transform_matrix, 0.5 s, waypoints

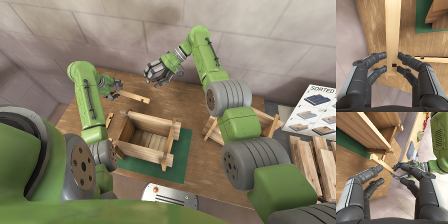R 533 190 320, -48 65 -59, -35 47 81, 38, tips 18 -27 147, 18 27 147, -18 27 147, -18 -27 147. L 514 386 212, 41 -5 -91, -90 13 -42, 19, tips 18 17 146, 18 -18 146, -18 -17 146, -18 18 146. Base. Head 13 60. Camera 98 17 845, 48 11 -87, 22 -97 0
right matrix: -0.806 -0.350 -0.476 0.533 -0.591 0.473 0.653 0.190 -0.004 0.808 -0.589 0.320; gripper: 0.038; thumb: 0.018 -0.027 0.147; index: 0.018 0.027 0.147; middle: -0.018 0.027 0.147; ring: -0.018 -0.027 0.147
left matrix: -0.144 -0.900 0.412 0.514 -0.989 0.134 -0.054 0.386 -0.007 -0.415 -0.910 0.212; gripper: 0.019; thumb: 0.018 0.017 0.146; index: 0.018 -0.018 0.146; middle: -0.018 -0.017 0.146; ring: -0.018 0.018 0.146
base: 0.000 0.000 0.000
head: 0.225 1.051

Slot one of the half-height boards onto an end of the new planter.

right matrix: -0.808 -0.349 -0.475 0.533 -0.589 0.475 0.653 0.190 -0.002 0.808 -0.590 0.320; middle: -0.018 0.028 0.147; ring: -0.018 -0.028 0.147
left matrix: -0.613 -0.670 0.418 0.570 -0.790 0.519 -0.327 0.325 0.002 -0.531 -0.848 0.268; gripper: 0.004; thumb: 0.018 0.004 0.141; index: 0.018 0.000 0.138; middle: -0.018 0.003 0.138; ring: -0.018 0.000 0.138
